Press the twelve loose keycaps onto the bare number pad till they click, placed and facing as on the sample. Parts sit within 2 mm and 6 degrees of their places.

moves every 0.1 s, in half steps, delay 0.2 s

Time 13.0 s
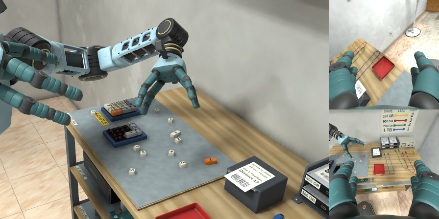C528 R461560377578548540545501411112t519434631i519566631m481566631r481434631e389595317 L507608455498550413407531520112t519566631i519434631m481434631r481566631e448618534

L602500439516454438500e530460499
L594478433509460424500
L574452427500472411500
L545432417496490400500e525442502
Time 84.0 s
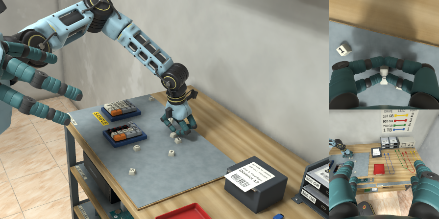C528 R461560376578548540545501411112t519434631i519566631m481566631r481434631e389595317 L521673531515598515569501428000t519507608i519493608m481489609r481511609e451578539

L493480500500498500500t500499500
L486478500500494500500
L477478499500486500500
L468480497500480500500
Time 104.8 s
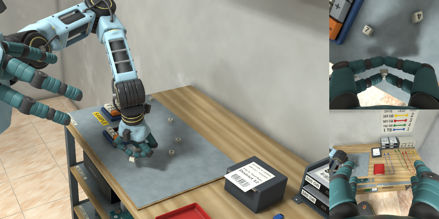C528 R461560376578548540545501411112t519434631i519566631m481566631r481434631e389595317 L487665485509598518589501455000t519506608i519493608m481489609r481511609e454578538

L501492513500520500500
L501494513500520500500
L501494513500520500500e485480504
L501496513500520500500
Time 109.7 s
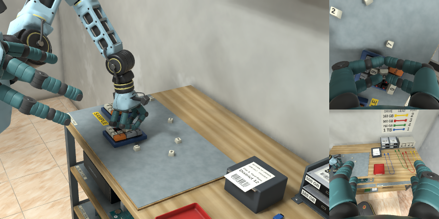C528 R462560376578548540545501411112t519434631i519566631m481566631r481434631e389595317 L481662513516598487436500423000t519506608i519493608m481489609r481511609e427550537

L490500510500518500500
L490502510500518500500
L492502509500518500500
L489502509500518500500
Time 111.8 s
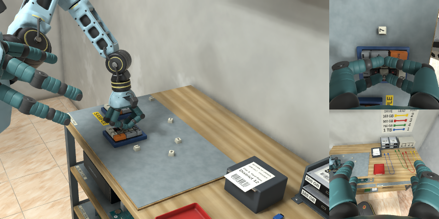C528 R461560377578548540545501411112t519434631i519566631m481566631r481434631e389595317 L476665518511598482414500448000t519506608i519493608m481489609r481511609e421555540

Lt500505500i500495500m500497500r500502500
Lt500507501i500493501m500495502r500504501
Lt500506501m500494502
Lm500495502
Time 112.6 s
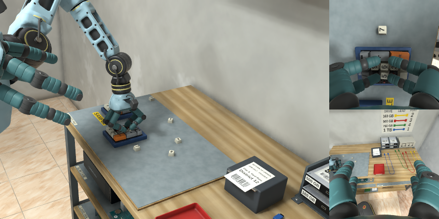C528 R461560377578548540545501411112t519434631i519566631m481566631r481434631e389595317 L476667518511598482414500448012t519514609i519486609m481485609r481514609e422556541

L497488498497500498500
L498488499495500497500
hold
L498500499498500499500
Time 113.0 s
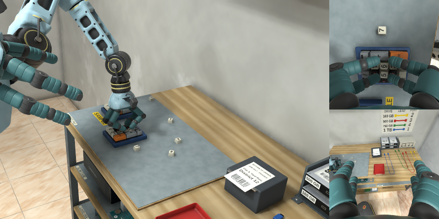C528 R461560377578548540545501411112t519434631i519566631m481566631r481434631e389595317 L476666518512598481414500448012t519514609i519486609m481486609r481514609e421555541

hold
L498502499
L497502501500502500500
L496504499502510501500
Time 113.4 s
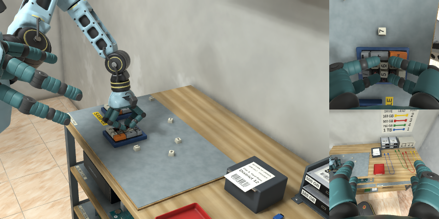C528 R461560377578548540545501411112t519434631i519566631m481566631r481434631e389595317 L476665518512597480414500448012t519514609i519486609m481486609r481514609e419556541

L496508499502518501500
L497512498503516502500
L497514498503510502500
hold
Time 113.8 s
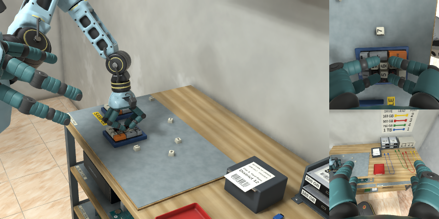C528 R461560377578548540545501411112t519434631i519566631m481566631r481434631e389595317 L476666518511597480411500454012t519514609i519486609m481486609r481514609e420556541

hold
hold
Lt500495500i500505500m500505500r500495500
hold
Lt500495500i500505500m500505500r500495500
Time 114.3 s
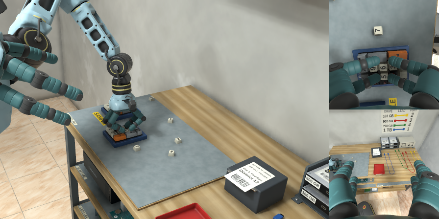C528 R461560377578548540545501411112t519434631i519566631m481566631r481434631e389595317 L476667518509598481410500456012t519514609i519486609m481486609r481514609e422557541

Lt500495500i500505500m500500499r500500499
Lt500495500i500505500m500499500r500501500
Li500505500
Lt500500499i500501499m500503499r500497499
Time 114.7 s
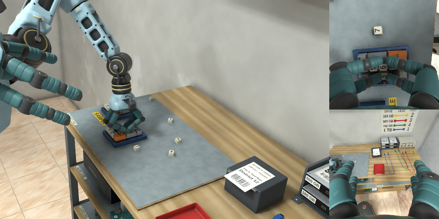C528 R461560376578548540545501411112t519434631i519566631m481566631r481434631e389595317 L476667518509598481410500456002t519508609i519491609m481489610r481511610e422557541

L499502502501496498500t500500498i500501498
L499502502501490498500
L502502501500486500500
L502502501500486500500m500503498
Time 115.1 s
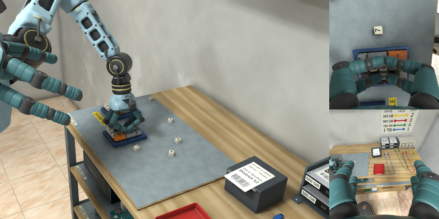C528 R461560376578548540545501411112t519434631i519566631m481566631r481434631e389595317 L476667518509598481411500455000t519507609i519493609m481489609r481511609e422557541

L500502500500490500500t500502500i500499500m500501499r500498499
Lt500505500i500495500m500499499r500501499
Lt500507501i500493501m500497500r500503500
Lm500496500r500504500
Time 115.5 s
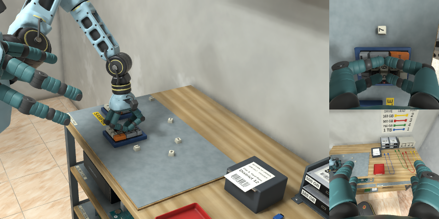C528 R461560376578548540545501411112t519434631i519566631m481566631r481434631e389595317 L476667518511598482414500449000t519508609i519493608m481489609r481511609e422556541

hold
Li500498500m500498500
Lt500501500
L497500501498500499500
L497492501493500495500
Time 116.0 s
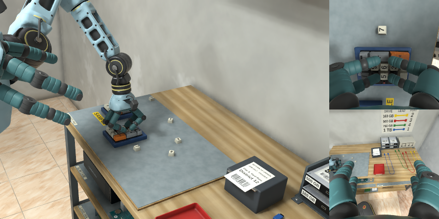C528 R461560377578548540545501411112t519434631i519566631m481566631r481434631e389595317 L476667518511598482414500449012t519514609i519486609m481485609r481515609e422556541

L497486501488500492500
L498486499
L497492498493500495500
hold
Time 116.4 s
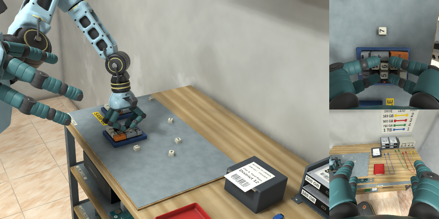C528 R462560377578548540545501411112t519434631i519566631m481566631r481434631e389595317 L476666518513597478414500449013t519515609i519486609m481485609r481515609e420556541

hold
hold
L498502499t500495500i500505500m500505500r500495500
L498502499502500501500
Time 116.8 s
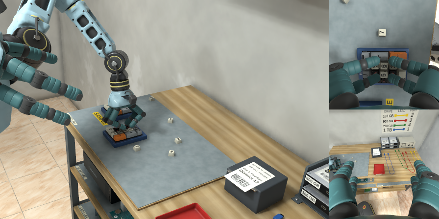C528 R462560376578548540545501411112t519434631i519566631m481566631r481434631e389595317 L476665518515596477414500449013t519515609i519486609m481485609r481515609e417557541

L499504497t500495500i500505500m500505500r500495500
L499504497503500502500t500495500i500505500m500505500r500495500
L499510497t500495500i500505500m500505500r500495500
L499514497t500495500i500505500m500505500r500495500
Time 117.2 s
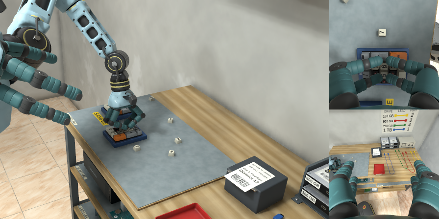C528 R461560377578548540545501411112t519434631i519566631m481566631r481434631e389595317 L476665518514596477414500449003t519509609i519490609m481490609r481510609e418557541

L499520497t500499499i500502499m500501499r500498499
L499524497t500498498i500503498m500502499r500497499
L499528497t500498498i500504497m500502499
L501530498i500503498
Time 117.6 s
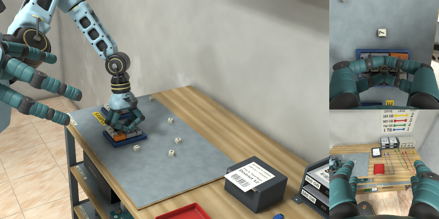C528 R461560376579548540545501411112t519434631i519566631m481566631r481434631e389595317 L477666517513597479414500449000t519506610i519493610m481494608r481506608e420557541

Li500503498
Lr500499502
Lm500501503r500500503
Li500502498m500500503
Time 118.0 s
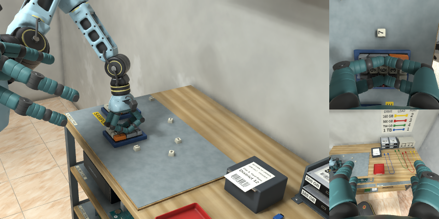C528 R461560376579547540545501411112t519434631i519566631m481566631r481434631e389595317 L477668517513597480414501449000t519506609i519494609m481494604r481505604e422557541

L500522500m500500504r500500504
L500520500m500499504r500500504
L500512500r500501504
L500502500t500499498
L500484500m500499504
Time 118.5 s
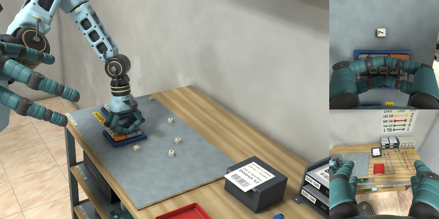C528 R461560376579547540545501411112t519434631i519566631m481566631r481434631e389595317 L477668517513597480414501449000t519506609i519493609m481494603r481506603e423557541

L507470497497496498500t500499499m500498504r500502504
L527468485498484499500t500502500i500499500m500496503r500504503
L554478471500468500500t500508500i500493500m500492502r500508502
L583492457502450501500t500511500i500490500m500490501r500510501
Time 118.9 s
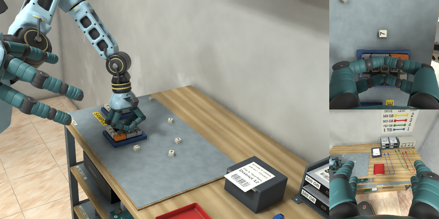C528 R462560377578548540545501411112t519434631i519566631m481566631r481434631e389595317 L478665517513597479415500448000t519506609i519493609m481492607r481508607e420556541

L607500447502436501500i500491500m500492501r500508501e595508485
L617504439502428501500e601522484
L620506437502426501500t500501500
L618514437502426501500m500500501r500500501
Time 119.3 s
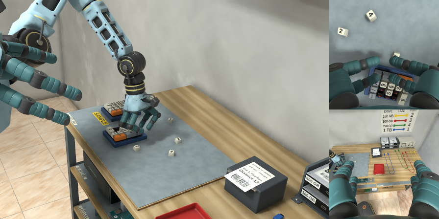C528 R461560376579548540545501411112t519434631i519566631m481566631r481434631e389595317 L492663510517597485434500425016t519517609i519485609m481483609r481517609e431555539

L612522443502428501500m500501500r500499500
L588526456501442498500
L559524470501460498500
L530516484i500501501
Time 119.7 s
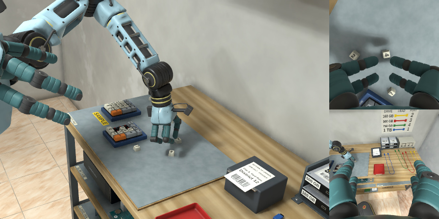C528 R461560376579548540545501411112t519434631i519566631m481566631r481434631e389595317 L512666500519598494470500405018t519517609i519483609m481483609r481517609e447566538

L512508493501490498500t500499500i500501500
L501502498
hold
hold
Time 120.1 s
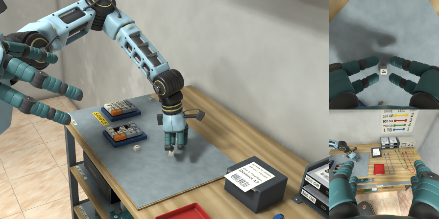C528 R461560377578548540545501411112t519434631i519566631m481566631r481434631e389595317 L518668498520598497483500401017t519516609i519484609m481483609r481517609e453575537

L497510501
L498520503
L498528503
L497528501t500495500i500505500m500505500r500495500
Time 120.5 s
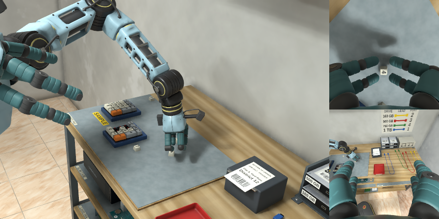C528 R461560377578548540545501411112t519434631i519566631m481566631r481434631e389595317 L518669498520598497484500401016t519516609i519484609m481483609r481517609e453576537

L497520498
L498510499i500505500m500505500r500495500
Lt500495500i500505500m500505500r500495500
L497502501t500495500i500505500m500501500r500499500
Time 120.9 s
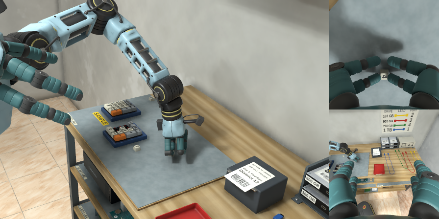C528 R462560377578548540545501411112t519434631i519566631m481566631r481434631e389595317 L518673498520598497484500401008t519512609i519488609m481487609r481513609e454579537

Li500505500m500499500
Lt500496500i500505500r500501499
Lt500500499i500501499m500503499r500497499
Lt500499498i500502497m500506497r500495497
Lt500500499i500501498m500504498r500496498
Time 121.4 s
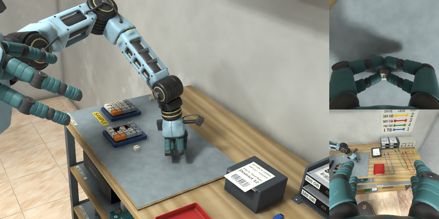C528 R461560376578548540545501411112t519434631i519566631m481566631r481434631e389595317 L518673498520598497484500401000t519506609i519493610m481487609r481512609e454579537

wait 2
Lr500497499
L498500499
hold
L498494499
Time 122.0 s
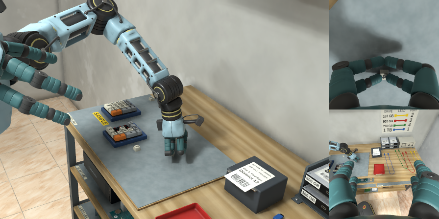C528 R461560376578548540545501411112t519434631i519566631m481566631r481434631e389595317 L518673498520598497484500401000t519507608i519493608m481489609r481511609e454579537

L498488499
L497482501499498497500
L493476503501494498500
L487476508500486500500
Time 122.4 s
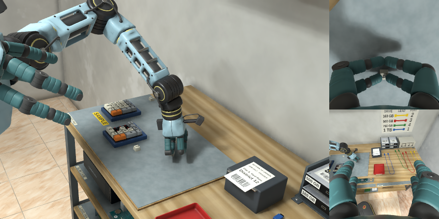C528 R462560377578548540545501411112t519434631i519566631m481566631r481434631e389595317 L518672498520598497484500401000t519507608i519493608m481489609r481511609e454578537

L482476516500476500500
L475478522500466500500
L471478524500458500500
L468478526500454500500
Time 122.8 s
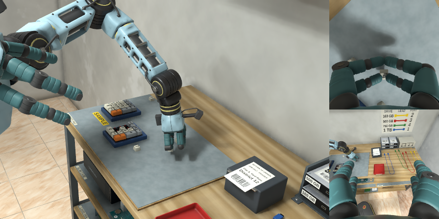C528 R461560377578548540545501411112t519434631i519566631m481566631r481434631e389595317 L517668499521598498491500400000t519507608i519493608m481489609r481511609e452574537

L466480528500452500500
L464482531500448500500
L460486533500444500500
L454490536500438500500
